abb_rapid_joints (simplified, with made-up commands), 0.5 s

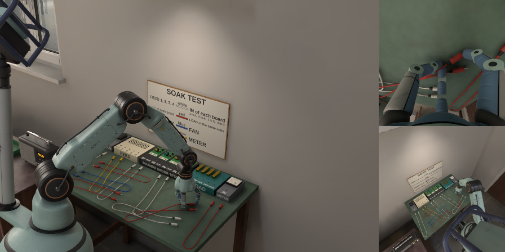R joints 26 40 97 7 36 62, 449 -236 19, -1 0 -100, -6 -100 0, 32, tips 0 -8 147, 47 27 146, -8 5 147. Torso joints 262. Base. Camera -730 -1057 1131, 74 51 -45, 58 -82 3
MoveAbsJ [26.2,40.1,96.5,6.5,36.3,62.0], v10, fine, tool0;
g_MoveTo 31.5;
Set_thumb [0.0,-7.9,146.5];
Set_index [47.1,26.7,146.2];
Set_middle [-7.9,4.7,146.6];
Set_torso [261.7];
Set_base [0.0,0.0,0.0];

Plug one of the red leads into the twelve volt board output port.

MoveAbsJ [26.2,40.2,96.4,6.5,36.4,62.0], v10, fine, tool0;
g_MoveTo 27.7;
Set_thumb [0.0,-5.9,145.7];
Set_index [45.5,27.2,147.2];
Set_middle [-4.8,2.6,145.1];
